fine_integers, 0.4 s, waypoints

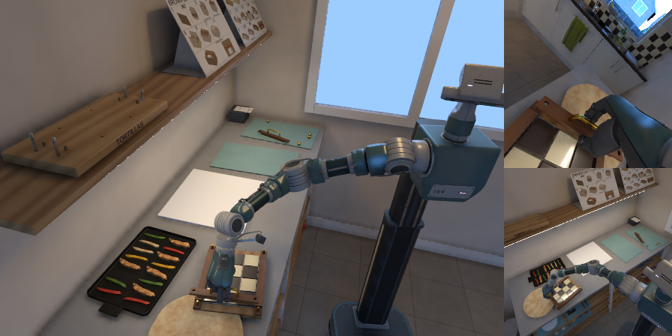R 365 -697 85, -1 -4 -100, 100 -7 0, 18, tips 15 29 124, 23 63 125, 6 63 125, -10 42 56, -22 42 51. Base. Camera 1089 -607 1009, -84 -3 -53, -5 100 3
36519,-69718,8477,22764,21228,-549,1850,1490,2942,12434,2342,6277,12529,611,6306,12539,-1004,4211,5605,-2188,4151,5114,0,0,0

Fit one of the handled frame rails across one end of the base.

37304,-68910,8016,22602,21366,-547,356,1713,5301,11634,2185,5167,12152,562,5208,12106,-1032,4196,5603,-2149,4152,5107,-21,-15,0
